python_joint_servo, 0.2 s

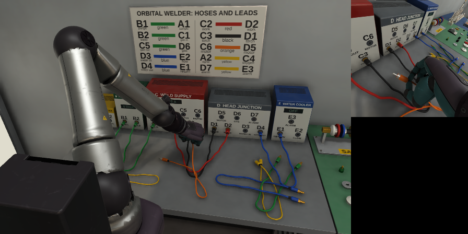R joints -31 45 -44 117 -9 -5 88, 552 -103 95, 33 15 -93, 40 -92 0, 0, tips 17 36 106, 19 53 108, 7 44 66, -10 42 58, -22 41 53. Torso joints 692. Base. Camera -333 -265 761, 83 21 -53, 21 -98 -5
arm.servo_j([-0.533, 0.787, -0.763, 2.040, -0.157, -0.088, 1.540])
arm.gripper.move(0.000)
arm.move_thumb(0.017, 0.036, 0.106)
arm.move_index(0.019, 0.053, 0.108)
arm.move_middle(0.007, 0.044, 0.066)
arm.move_ring(-0.010, 0.042, 0.058)
arm.move_little(-0.022, 0.041, 0.053)
torso.move(0.692)
base.move(0.000, 0.000, 0.000)

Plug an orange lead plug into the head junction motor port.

arm.servo_j([-0.433, 0.895, -0.771, 1.803, -0.070, 0.162, 1.605])
arm.move_thumb(0.018, 0.041, 0.104)
arm.move_index(0.019, 0.049, 0.106)
arm.move_middle(0.007, 0.045, 0.064)
arm.move_ring(-0.011, 0.042, 0.058)
arm.move_little(-0.021, 0.041, 0.053)
